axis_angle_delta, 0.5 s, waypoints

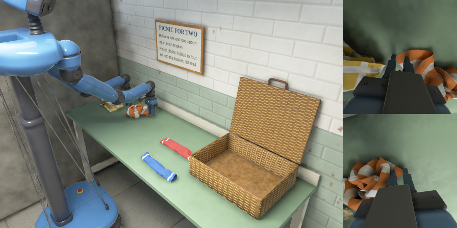R 658 -95 843, 0 0 -100, 0 -100 0, 21. L 619 160 843, 0 0 -100, 51 -86 0, 23. Base. Camera -393 -1532 1772, 58 67 -47, 75 -67 -3

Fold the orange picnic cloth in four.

right position: 0.0 0.1 -0.9; rotation: 0.27 -0.96 -0.11 0.1
left position: 0.1 0.0 -0.9; rotation: -0.57 -0.82 -0.01 0.5
base: 0.0 0.0 0.0
